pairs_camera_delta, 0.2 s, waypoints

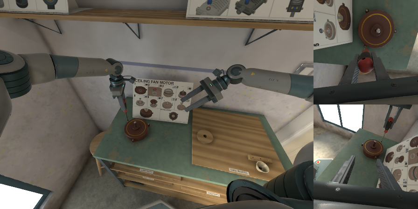R 148 0 620, -78 51 37, -13 -70 70, 60. L -204 10 741, 0 71 70, 5 70 -71, 33. Base. Camera 1587, 0 -71 -70

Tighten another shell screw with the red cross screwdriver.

R: position x=+0 y=+0 z=+0 | L: position x=-3 y=+4 z=+4 rotation rx=+0.0 ry=+0.0 rz=+0.1 grip=-10 | base forward=+0 left=+0 turn_left=+0.0
